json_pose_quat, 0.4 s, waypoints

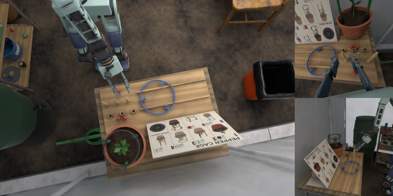R 488 209 146, 58 27 -77, 41 -91 -1, 42. Base. Camera 688 327 1097, -17 0 -99, 3 100 0
{"arm": {"position": [0.488, 0.209, 0.146], "rotation": [0.076, -0.919, -0.198, -0.332], "gripper": 0.042}, "base": [0.000, 0.000, 0.000]}

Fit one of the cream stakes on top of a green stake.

{"arm": {"position": [0.503, 0.215, 0.128], "rotation": [0.075, -0.918, -0.198, -0.336]}}
